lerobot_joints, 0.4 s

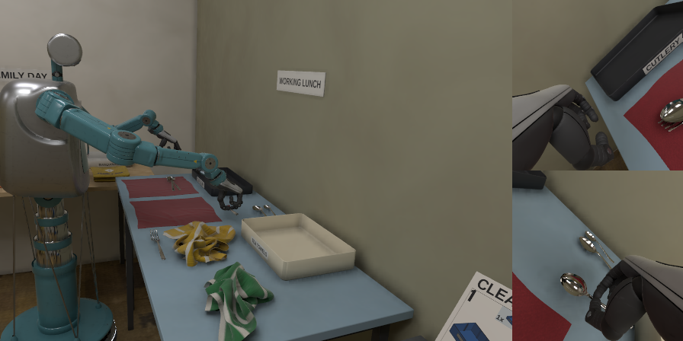R joints 67 47 -70 57 67 -42 12, 636 -417 38, 0 0 -100, 100 0 0, 0, tips 17 36 106, 19 50 107, 7 44 64. L joints 36 36 -25 107 29 -85 30, 536 268 103, 0 0 -100, -100 0 0, 11, tips 17 -28 106, 18 -66 108, 7 -44 74. Torso joints 343. Base. Camera 160 -1744 551, 38 89 -24, 92 -38 5
{"right_j1.pos": 67.3, "right_j2.pos": 47.0, "right_j3.pos": -69.7, "right_j4.pos": 57.1, "right_j5.pos": 67.0, "right_j6.pos": -42.3, "right_j7.pos": 12.1, "right_grip.pos": 0, "right_thumb_x.pos": 17.5, "right_thumb_y.pos": 36.0, "right_thumb_z.pos": 106.1, "right_index_x.pos": 19.4, "right_index_y.pos": 50.5, "right_index_z.pos": 107.1, "right_middle_x.pos": 6.9, "right_middle_y.pos": 44.1, "right_middle_z.pos": 64.2, "left_j1.pos": 36.5, "left_j2.pos": 36.0, "left_j3.pos": -24.6, "left_j4.pos": 107.3, "left_j5.pos": 29.2, "left_j6.pos": -85.2, "left_j7.pos": 30.0, "left_grip.pos": 12, "left_thumb_x.pos": 17.1, "left_thumb_y.pos": -28.1, "left_thumb_z.pos": 106.0, "left_index_x.pos": 17.6, "left_index_y.pos": -65.7, "left_index_z.pos": 107.6, "left_middle_x.pos": 6.5, "left_middle_y.pos": -43.5, "left_middle_z.pos": 73.7, "t1.pos": 343.2, "forward.pos": 0.0, "left.pos": 0.0, "turn_left.pos": 0.0}

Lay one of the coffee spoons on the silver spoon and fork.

{"right_j1.pos": 66.1, "right_j2.pos": 49.2, "right_j3.pos": -70.6, "right_j4.pos": 77.3, "right_j5.pos": 52.1, "right_j6.pos": -50.1, "right_j7.pos": 34.6, "right_grip.pos": 0, "right_thumb_x.pos": 18.4, "right_thumb_y.pos": 40.0, "right_thumb_z.pos": 104.1, "right_index_x.pos": 20.1, "right_index_y.pos": 48.1, "right_index_z.pos": 105.7, "right_middle_x.pos": 6.8, "right_middle_y.pos": 44.1, "right_middle_z.pos": 64.1, "left_j1.pos": 36.5, "left_j2.pos": 36.0, "left_j3.pos": -24.6, "left_j4.pos": 107.2, "left_j5.pos": 29.1, "left_j6.pos": -85.2, "left_j7.pos": 30.0, "left_grip.pos": 12, "left_thumb_x.pos": 17.0, "left_thumb_y.pos": -28.1, "left_thumb_z.pos": 106.0, "left_index_x.pos": 18.3, "left_index_y.pos": -65.3, "left_index_z.pos": 107.5, "left_middle_x.pos": 6.5, "left_middle_y.pos": -43.6, "left_middle_z.pos": 73.0, "t1.pos": 343.2, "forward.pos": 0.0, "left.pos": 0.0, "turn_left.pos": 0.0}
